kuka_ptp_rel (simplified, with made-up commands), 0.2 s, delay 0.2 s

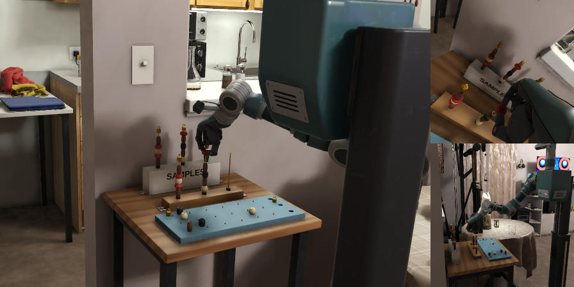R joints 32 21 -38 95 12 -76 38, 608 -74 147, 5 0 -100, 100 1 5, 8, tips 18 30 107, 18 62 108, 7 45 65, -10 42 58, -22 41 52. Torso joints 838. Base. Camera -636 639 574, 83 -49 -26, -50 -86 5

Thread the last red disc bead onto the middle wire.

PTP_REL {A1 -0.35, A2 -0.05, A3 -0.09, A4 -0.45, A5 -0.27, A6 0.71, A7 0.06}
GRIP(3.6)
